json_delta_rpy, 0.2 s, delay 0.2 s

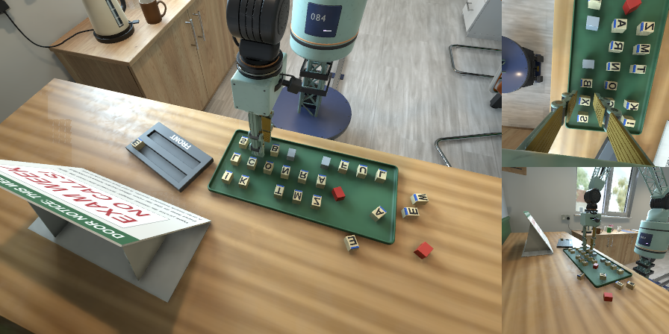R 750 -43 41, 0 0 -100, 100 -4 0, 44. Camera 1179 107 592, -51 -23 -83, -33 94 -5

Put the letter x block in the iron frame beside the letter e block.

{"arm": {"position": {"x": -0.4, "y": -0.1, "z": -0.3}, "grip": 0.10}}
